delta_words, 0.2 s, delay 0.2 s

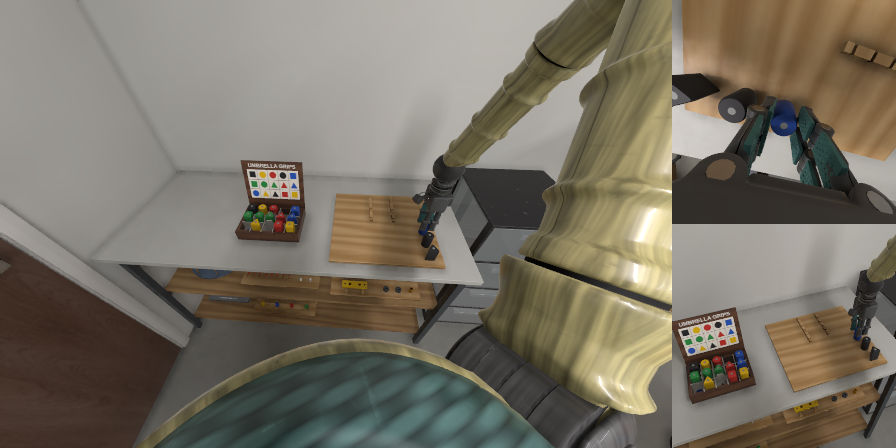R 335 591 583, 0 100 0, 7 0 100, 30. Base. Head -24 46. Camera 660, 0 72 70, 100 0 0

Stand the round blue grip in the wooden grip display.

R left 3 up 25 tipaway 0 close 30 B500500500
